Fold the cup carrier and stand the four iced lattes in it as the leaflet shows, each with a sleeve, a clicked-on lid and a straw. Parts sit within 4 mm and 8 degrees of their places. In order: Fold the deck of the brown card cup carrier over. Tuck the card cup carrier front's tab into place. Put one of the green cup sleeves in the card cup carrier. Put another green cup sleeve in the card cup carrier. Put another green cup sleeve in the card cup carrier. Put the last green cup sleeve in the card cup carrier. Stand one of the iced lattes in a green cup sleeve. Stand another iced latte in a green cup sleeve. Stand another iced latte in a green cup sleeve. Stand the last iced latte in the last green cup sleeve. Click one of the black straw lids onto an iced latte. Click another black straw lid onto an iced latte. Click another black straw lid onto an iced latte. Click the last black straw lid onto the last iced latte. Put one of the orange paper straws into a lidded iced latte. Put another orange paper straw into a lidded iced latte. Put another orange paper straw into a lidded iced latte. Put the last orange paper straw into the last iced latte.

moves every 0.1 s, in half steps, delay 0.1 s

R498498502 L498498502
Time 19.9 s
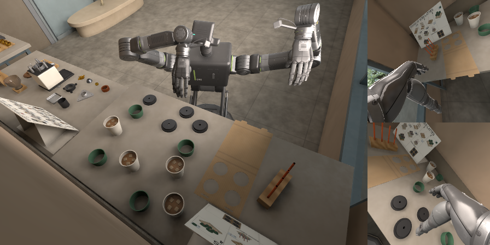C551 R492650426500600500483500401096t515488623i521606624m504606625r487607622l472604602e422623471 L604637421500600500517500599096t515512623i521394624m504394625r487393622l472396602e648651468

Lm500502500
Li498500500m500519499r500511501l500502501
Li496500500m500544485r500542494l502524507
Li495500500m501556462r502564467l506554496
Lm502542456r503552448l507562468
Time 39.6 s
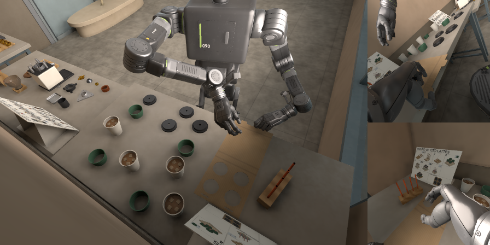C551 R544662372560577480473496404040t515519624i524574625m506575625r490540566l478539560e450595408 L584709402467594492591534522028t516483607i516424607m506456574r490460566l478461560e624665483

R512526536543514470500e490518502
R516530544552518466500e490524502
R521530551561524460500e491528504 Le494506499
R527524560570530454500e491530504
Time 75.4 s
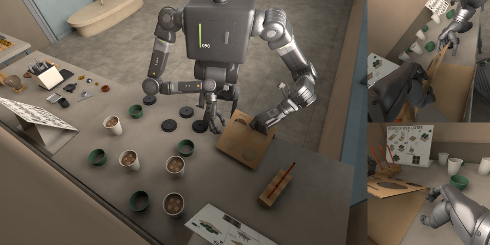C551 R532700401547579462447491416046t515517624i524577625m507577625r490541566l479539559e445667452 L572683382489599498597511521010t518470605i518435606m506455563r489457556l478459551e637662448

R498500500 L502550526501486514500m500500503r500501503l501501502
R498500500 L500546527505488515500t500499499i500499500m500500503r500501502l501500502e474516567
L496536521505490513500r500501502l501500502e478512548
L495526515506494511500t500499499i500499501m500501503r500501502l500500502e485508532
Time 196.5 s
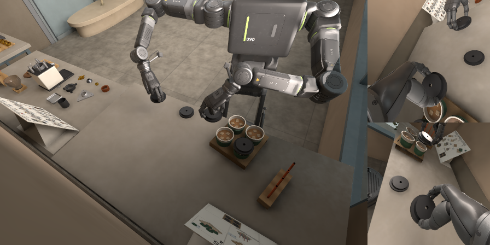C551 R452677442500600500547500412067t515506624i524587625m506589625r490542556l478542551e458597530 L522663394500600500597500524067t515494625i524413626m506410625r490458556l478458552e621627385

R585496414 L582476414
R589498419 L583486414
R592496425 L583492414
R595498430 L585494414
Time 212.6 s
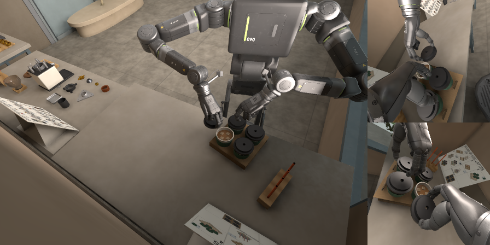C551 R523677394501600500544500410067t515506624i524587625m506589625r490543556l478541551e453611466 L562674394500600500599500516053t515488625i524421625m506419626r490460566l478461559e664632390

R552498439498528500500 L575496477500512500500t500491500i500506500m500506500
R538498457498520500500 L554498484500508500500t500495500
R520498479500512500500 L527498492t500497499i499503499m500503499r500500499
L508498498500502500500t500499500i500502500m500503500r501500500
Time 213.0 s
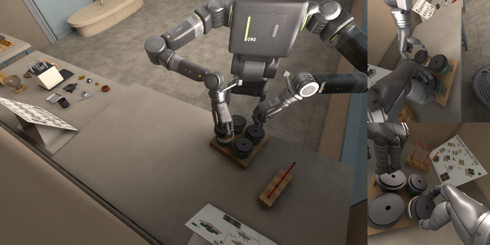C551 R533677382500600500525500403067t515506624i524587625m506589625r490543556l478541551e462617450 L577673389500600500600500508032t515477625i524431626m506430626r490460566l478461559e679627395

Lt500499500i500501500m500501500r501500500
Lt500495499i500502500m500502499r500500499
Lt500499500i500501500m500501500r499500500
Lt500496499i500502499m500503499
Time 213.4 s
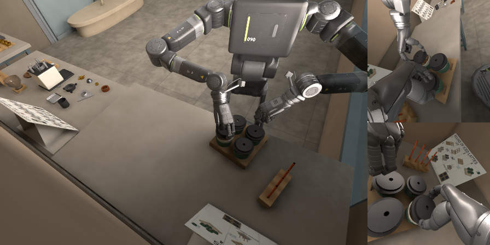C551 R534677381500600500523500403067t515506624i524587625m506589625r490543556l478541551e463617449 L578673389500600500600500507027t515475624i524433625m506432625r491460566l478461559e680626395

Lt500500501i500499500m500499500
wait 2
R499498506 L501498504
R500496508 L501498506
hold
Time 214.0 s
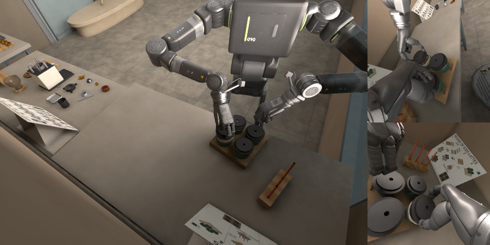C551 R534677381500600500523500403067t515506624i524587625m506589625r490543556l478541551e463617449 L578673389500600500600500507026t515473625i524433625m506432625r490460566l478461559e680626395

hold
hold
R502518500e503502495
R502534502
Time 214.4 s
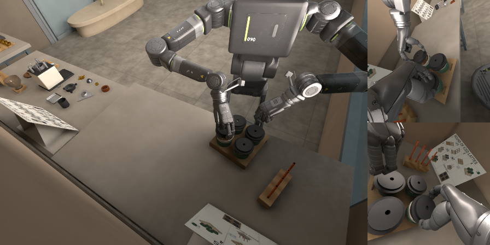C551 R534677381500600500523500403067t515506624i524587625m506589625r490543556l478541551e463617449 L578673389500600500600500507026t515473625i524433625m506432625r490460566l478461559e680626395

R502538502500498502500
R502528502
R500522502
R501520504
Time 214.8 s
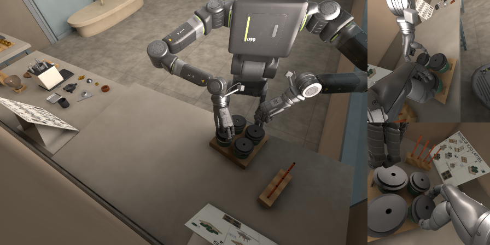C551 R534683381500600500524500403067t515506624i524587625m506589625r490543556l478541551e464619448 L578673389500600500600500507026t515473625i524433625m506432625r490460566l478461559e680626395

R499520504
R499526504
R499526504t501513500m500493500
hold
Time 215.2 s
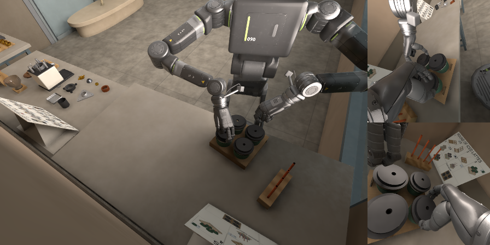C551 R534684381500600498524499403068t514505624i523586625m506589624r490543556l478541551e464621449 L578673390500600499600500507026t515473625i524433625m506432625r490460566l478461559e680626395

hold
R499530504
R497532505
R497534505
hold
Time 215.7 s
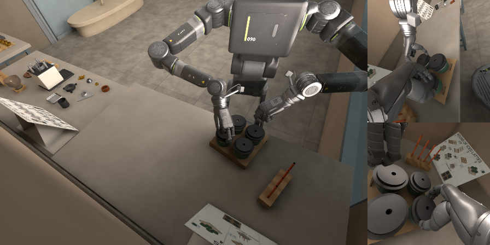C551 R535684381500600498524498403068t514504624i523585625m506588624r490543556l478541551e464621448 L578673390500600499600500507026t515473625i524433625m506432625r490460566l478461559e680626395

hold
R497524507
R497514507
R497506505
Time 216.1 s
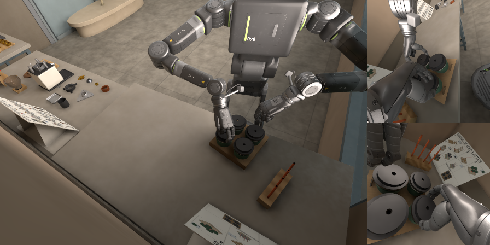C551 R535684381500600498524498403068t514505624i523586625m506589624r490543556l478541551e464621448 L578673390500600499600500507026t515473625i524433625m506432625r490460566l478461559e680626395

R499498504t501509500i500497500m500495500
R499496504502500500500t500503500i500499500m500498500
Rt500499500i499500500m500500499
Rt500498500i500501500m500501500
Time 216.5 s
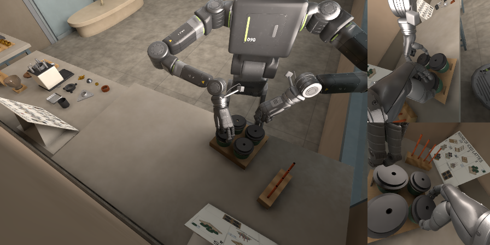C551 R534684381500600500524500403068t514505624i524587625m506590625r490543556l478541551e464621449 L578673389500600500600500507026t515473625i524433625m506432625r490460566l478461559e680626395

Rt500497500i500502500m500502500
Rt500497500i500503500m500503500
Rt500494500i500507500m500505500r500499501l500499501
Ri500508500m500503500r501497503l501498503
Rt501497501i500507500r500498506l501498505
Ri500502500r500499504
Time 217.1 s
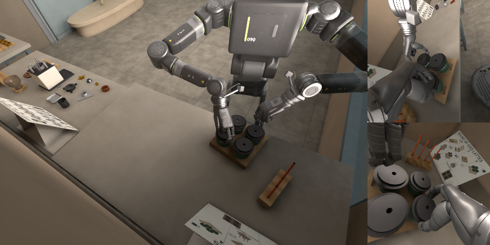C551 R534684381500600500524500403080t514499624i523594625m506595625r490541557l478540552e464621449 L578673389500600500600500507026t515473625i524433625m506432625r490460566l478461559e680626395

R500494502t501501500i500499500r500500503 L501498506
R500474502i500498500m500500501r500500502l500500502 L507498523500504500500
R502448500t500501500i500497500m500496501r500500505l500500504 L512498546502508500500
R516424488500496500500t500506500i500493500m500491500e502458479 L519500569502510500500e519494512
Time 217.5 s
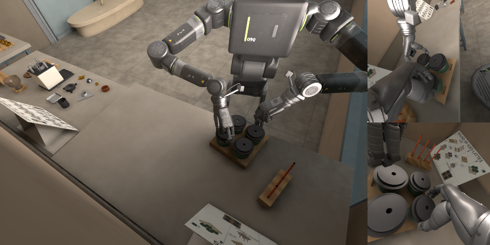C551 R534683381500600500524500403081t515499624i523595625m506595625r490540562l479539556e464620449 L578673390500600500600500506026t515473625i524433625m506432625r490460566l478461559e680626396

R533418474500494500500t500512500i500488500m500488500e514454462 L522500581500512500500
R554426455500492500500t500512500i500488500m500488500e534460441 L520500571500510500500
R569442440500490500500t500512500i500488500m500488500 L516500554500508498500
R581458429500488500500t500511500i500488500m500488500 L508500529
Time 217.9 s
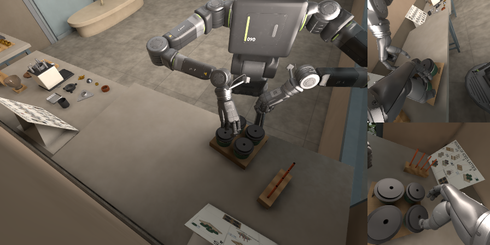C551 R539668376500600500527500404060t515509624i523584625m506583625r490540566l478539560e466612442 L582673404500600500600500499026t515473625i524433625m506432625r490460566l478461559e684626398

R582470427500488500500t500510500i500488500m500488500 L503498512502502500500
R584478424500488500500t500509500i500493500m500495500
R584484426498488500500t500508500i500495500m500496500e586490434
R584488426498488500500t500501500e591492439 L500498502
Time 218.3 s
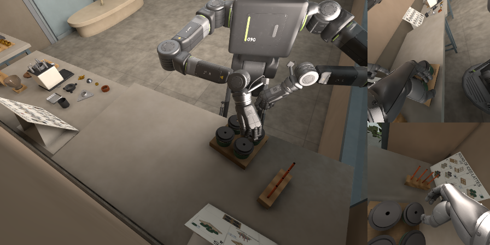C551 R555662362500600501534501406034t515521624i523570625m506569625r490540566l478539560e480610428 L583674408500600501600500497026t515473625i524433625m506432625r490460566l478461559e684626399

R584492426498490500500t501505499i500495499m500494499r500500498l501500498e595494446
R584496426500490498500t500499500i500499500m501500500r500500499l501500500e598498454
R584498426498490498500t500505499i500498499m500499499
R580498427498490498500t500500501i500501500m500502500r500500501l500500501
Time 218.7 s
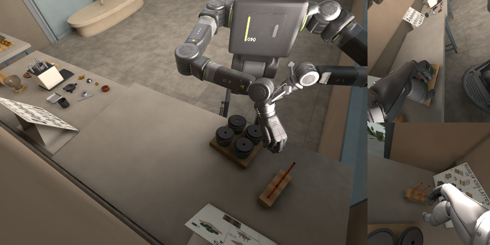C551 R572661347500600501541501409025t515526624i523566625m506566625r490540565l479539559e499608417 L583673408500600501600500497026t515473625i524433625m506432625r490460566l478461559e685626399

R574498435498492500500t500502500i500499500m500499500
R558498448498494500500t500505499i500498500m500497500r500500499l500500498
R541500464498496500500t500499500i500501501m500500501r500500501l501500500
R518498482t500499500l500500501
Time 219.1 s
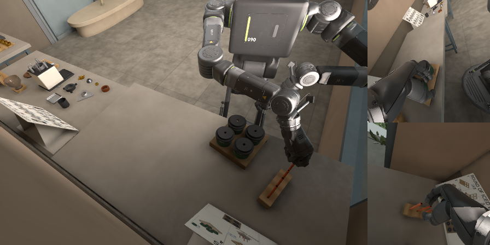C551 R587661334500600501547501412023t515528624i523566625m506566625r490540566l479539559e520609411 L583674407500600501600500497026t515473625i524433625m506432625r490460566l478461559e684626399

R505498495m500502500r500500501l500500501
hold
hold
R498498502
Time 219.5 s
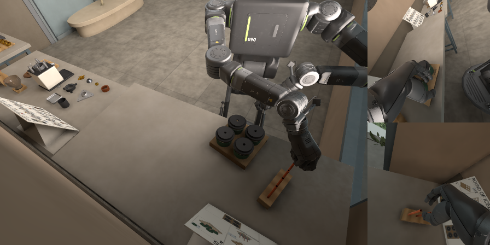C551 R590661331500600500548500412025t515527624i523567626m506567625r490540566l479539560e525609411 L583673408500600501600500497026t515473625i524433625m506432625r490460566l478461559e684626398

hold
hold
R496512509
R495528515500498498500
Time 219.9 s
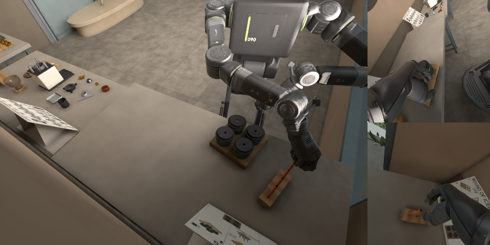C551 R590661331500600500547500412026t515527624i523567626m506567625r490540566l479539560e525609410 L583674407500600501600500497026t515473625i524433625m506432625r490460566l478461559e684626399

R495544513
R497546507
R498540502
R498528502
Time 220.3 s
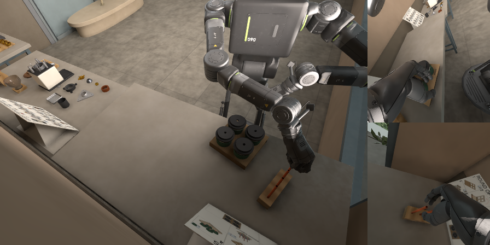C551 R589669333500600500548500412026t515527624i523567626m506567625r490540566l479539560e523614411 L583674408500600501600500497026t515473625i524433625m506432625r490460566l478461559e684626399

R499514504
hold
hold
Rt500502500i500496499m500498500
Rt500504500i500494499m500496500
